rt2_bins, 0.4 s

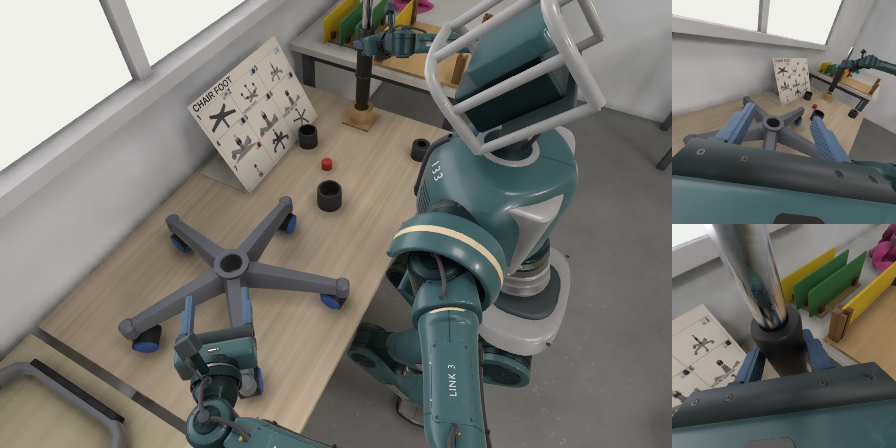R 520 -512 289, 75 -52 -42, -57 -82 0, 50. L 358 408 331, 61 -77 -17, -78 -62 0, 78. Base. Camera 39 607 955, 28 -54 -79, -89 -46 0

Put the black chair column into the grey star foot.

0 128 128 128 128 128 128 163 142 112 185 111 115 128 75 128 128 128
